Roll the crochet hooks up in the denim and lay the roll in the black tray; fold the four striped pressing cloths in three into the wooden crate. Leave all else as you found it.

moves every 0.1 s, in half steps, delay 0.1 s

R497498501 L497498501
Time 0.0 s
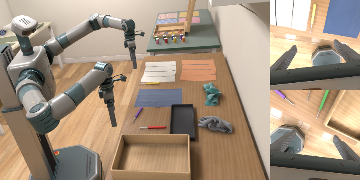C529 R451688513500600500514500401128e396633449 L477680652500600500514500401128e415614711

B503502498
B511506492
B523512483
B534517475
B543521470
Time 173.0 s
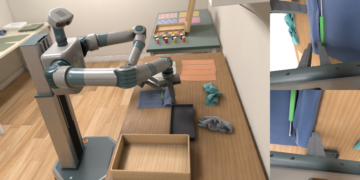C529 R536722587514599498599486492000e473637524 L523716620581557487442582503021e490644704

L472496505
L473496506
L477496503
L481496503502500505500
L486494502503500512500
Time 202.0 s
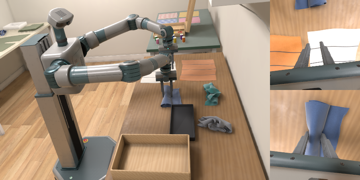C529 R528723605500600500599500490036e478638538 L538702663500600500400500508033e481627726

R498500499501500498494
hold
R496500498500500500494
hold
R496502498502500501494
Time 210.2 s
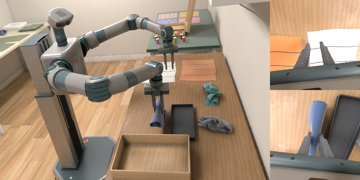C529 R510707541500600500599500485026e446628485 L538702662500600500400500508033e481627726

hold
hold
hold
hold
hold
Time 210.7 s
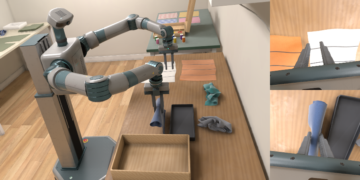C529 R510707541500600500599500485026e446628485 L538702662500600500400500508033e481627726

hold
hold
hold
hold
hold
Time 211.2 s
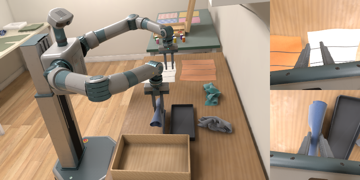C529 R510707541500600500599500485026e446628485 L538702662500600500400500508033e481627726

hold
hold
hold
hold
hold
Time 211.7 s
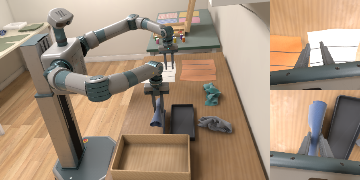C529 R510707541500600500599500485026e446628485 L538702663500600500400500508033e481627726

hold
hold
hold
hold
hold
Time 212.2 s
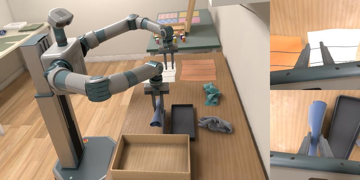C529 R510707541500600500599500485026e446628485 L538702663500600500400500508033e481627726

hold
hold
hold
hold
hold
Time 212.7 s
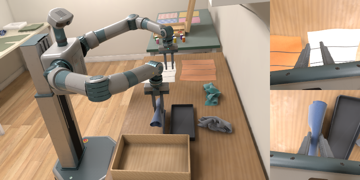C529 R510707541500600500599500485026e446628485 L538702663500600500400500508033e481627726

hold
hold
hold
hold
hold
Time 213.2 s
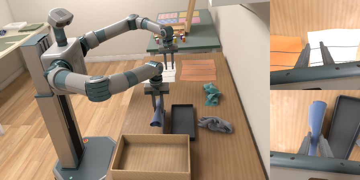C529 R510707541500600500599500485026e446628485 L538702663500600500400500508033e481627726

hold
hold
hold
hold
hold
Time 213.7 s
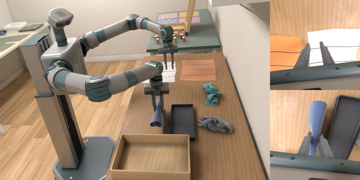C529 R510707541500600500599500485026e446628485 L538702663500600500400500508033e481627726

hold
hold
hold
hold
hold
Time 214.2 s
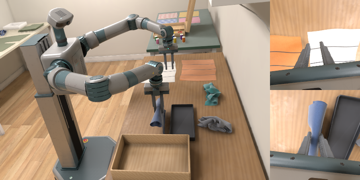C529 R510707541500600500599500485026e446628485 L538702663500600500400500508033e481627726

hold
hold
R502500501
R505502498
R512504497
R518506495
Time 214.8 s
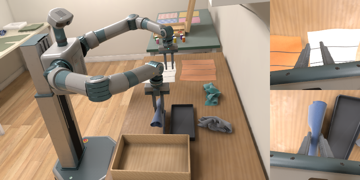C529 R511708541500600500599500485026e447628486 L538702663500600500400500508033e481627726

R524508495501500498500
R527508494e516506514
R529508493e519504517
R528506495
R528508495
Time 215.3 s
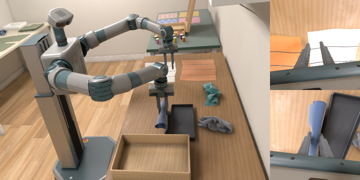C529 R517710540500600500599500485026e450629488 L538702662500600500400500508033e481627726

R526506496
R526506496
R526504496
R526504496
R527504494
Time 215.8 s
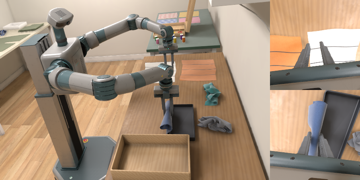C529 R523712539500600500599500485026e453631492 L538702663500600500400500508033e481627726

R527504494
R526504496
R523502497
R523502497
R523500497
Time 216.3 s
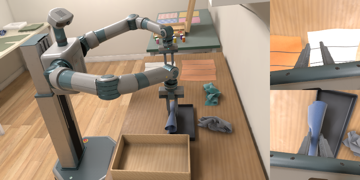C529 R529713538500600500599500485026e456633495 L538702663500600500400500508033e481627726

R523500497
R521500496
R521500496
R519500497e517504521
R517502497e517502521
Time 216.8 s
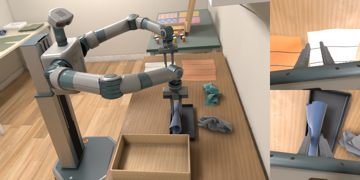C529 R535714537500600500599500485026e459634498 L538702663500600500400500508033e481627726

R514504498
R512504497
R510506498
R510508498
R509510500
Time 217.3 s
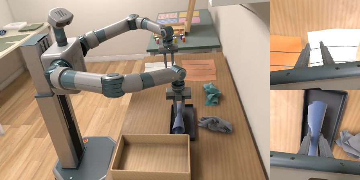C529 R538715536500600500599500485026e461635501 L538702663500600500400500508033e481627726

R509512500
R507510499
R507510499
R507510499
R509510500
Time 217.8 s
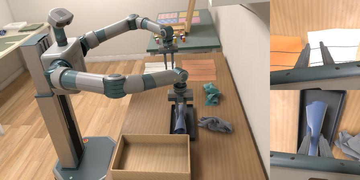C529 R540718536500600500599500485026e462637502 L538702663500600500400500508033e481627726

R509510500
R507510499
R507510499
R504510500
R504506500
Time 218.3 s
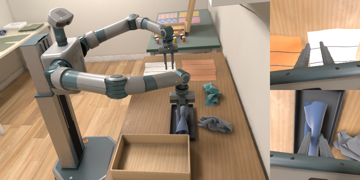C529 R542721536500600500599500485026e463639504 L538702663500600500400500508033e481627726

R503506499
hold
hold
hold
hold
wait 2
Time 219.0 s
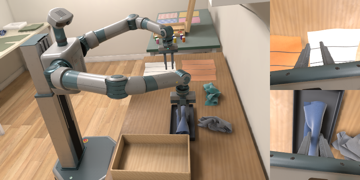C529 R543721536500600500599500485026e464639505 L538702663500600500400500508033e481627726

hold
R497500501500500500490
R496500500500500500510
R496498500500500500507
R494496499500500500508
R493492501
R493492501500500500507
R493494501
